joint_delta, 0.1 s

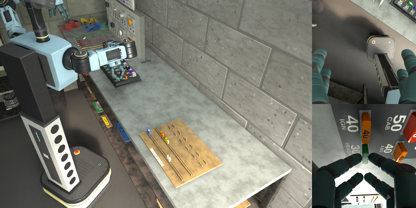R joints 90 27 -108 95 89 -99 98, 421 -168 918, -19 -42 -89, 87 -49 4, 9, tips 18 -10 130, 19 15 131, -19 8 130, -19 -9 130. L joints 153 53 -122 98 -52 107 -49, 401 272 1261, 0 0 -100, 0 -100 0, 112, tips 19 66 131, 19 -66 131, -19 -66 131, -19 66 131. Torso joints 731. Base. Camera -679 -1098 1828, 68 39 -63, 51 -86 1

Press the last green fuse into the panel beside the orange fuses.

R517518510523512483502524t500487501i500510500m500514501r500487501 L500500500500500500500500 B500500500
